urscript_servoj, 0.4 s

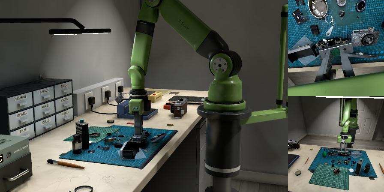R joints -30 45 123 -4 14 -27, 290 167 39, 0 0 -100, 81 -59 0, 23. Camera -933 726 432, 89 -42 -18, -43 -90 -1
servoj([-0.5225, 0.7780, 2.1514, -0.0667, 0.2444, -0.4786])
rq_move(198)

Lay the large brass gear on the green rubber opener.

rq_move(161)
